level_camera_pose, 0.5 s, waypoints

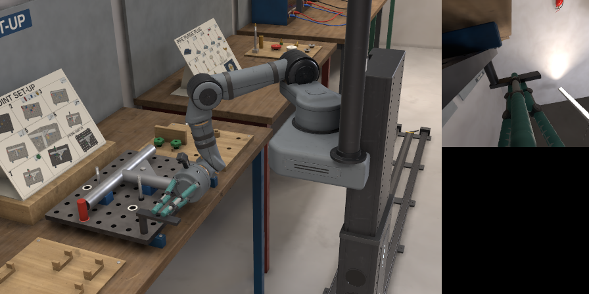R -189 815 1246, -44 2 -90, 77 52 -37, 17. Base. Camera 917, -2 45 89, 100 4 0
R453704561456502410577552463017 B500500500

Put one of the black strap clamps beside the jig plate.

R453705562458498409579550463034
